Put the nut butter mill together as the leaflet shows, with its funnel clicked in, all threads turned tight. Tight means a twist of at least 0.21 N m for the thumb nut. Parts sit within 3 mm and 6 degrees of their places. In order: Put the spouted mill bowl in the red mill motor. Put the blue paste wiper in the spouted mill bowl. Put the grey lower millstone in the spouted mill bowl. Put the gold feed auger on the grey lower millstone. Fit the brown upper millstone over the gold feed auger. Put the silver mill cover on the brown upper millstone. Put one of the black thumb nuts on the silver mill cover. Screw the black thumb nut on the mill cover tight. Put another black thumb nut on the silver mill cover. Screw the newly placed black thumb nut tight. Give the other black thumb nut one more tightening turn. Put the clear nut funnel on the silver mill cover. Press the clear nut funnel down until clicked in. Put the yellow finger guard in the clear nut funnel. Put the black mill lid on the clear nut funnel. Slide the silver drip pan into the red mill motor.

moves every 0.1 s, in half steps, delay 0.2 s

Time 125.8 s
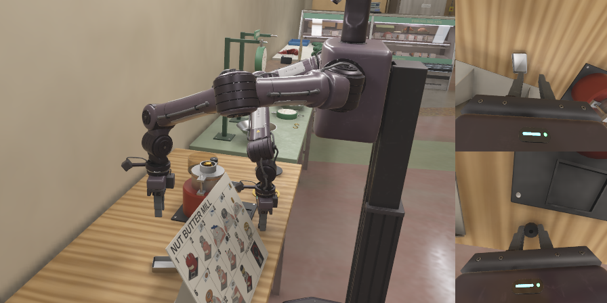C522 R536690558500600500498500600027e533579619 L454653513500600500501500600031e507552471

R457394511500450500500
R449398513500440500500
R440406513500430500500
R432418514502424499500
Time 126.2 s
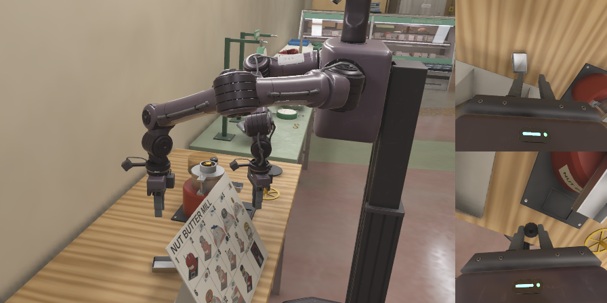C522 R529668559500600500472500596027e530562623 L454653513500600500501500600031e507551471

R428436516500420500500e505430496
R426454517500416500500e506440489
R426466517500414500500
R426470517500416500500
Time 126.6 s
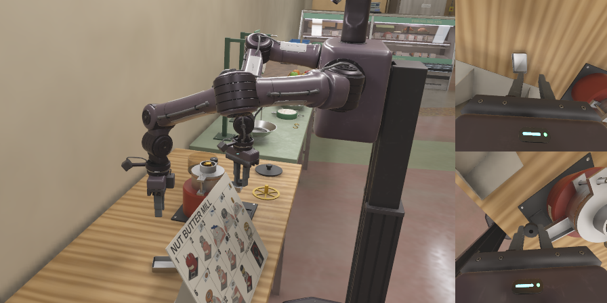C522 R516652562500600500430500572027e531545625 L454653513500600500501500600031e507552471

R426472517500416500500
R426472517498416501500
R430474515498418501500
R434478515501424502500e499498470
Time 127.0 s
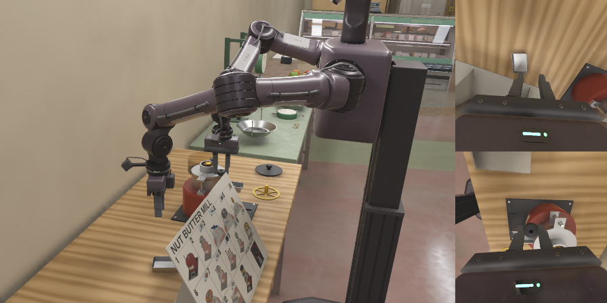C522 R497644566500600500400500507027e532535620 L454653513500600500501500600031e507552471

R457496511501446502500e493520481
R481516507500472500500e491530491
R495520504e492528493
R502516504
